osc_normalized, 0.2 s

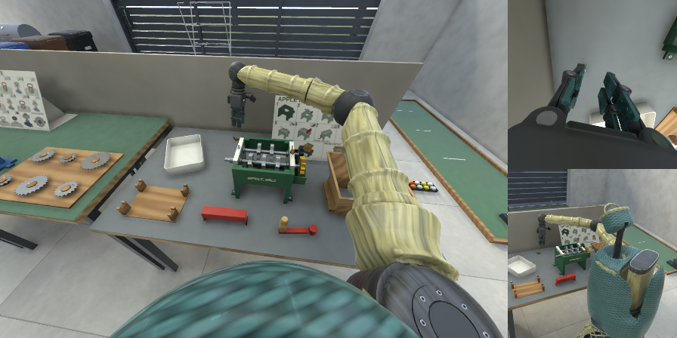R 911 -207 136, -1 8 -100, -82 57 6, 34. Base. Head -19 46. Camera 127 -27 601, 66 -23 -72, -32 -95 0

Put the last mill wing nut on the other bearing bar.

[0.120, 0.037, -0.151, -0.049, 0.011, -0.152, 0.39, 0.000, 0.000, 0.000, 0.000, 0.000]
